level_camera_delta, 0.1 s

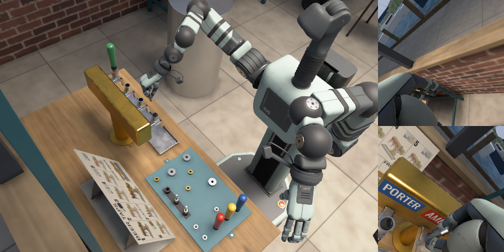R -90 929 806, 1 100 0, -94 1 -33, 0, tips 12 32 104, 13 49 105, 6 38 53, -8 36 46. L 270 695 247, -1 100 0, 8 1 100, 81, tips 13 10 103, 18 -89 104, 3 -89 105, -11 -90 102. Base. Camera 1237, 5 81 58, 100 -7 0

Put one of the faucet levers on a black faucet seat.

R463500536500509501500t501508497i501492498m500500500r500500500 L500500500 B500500500
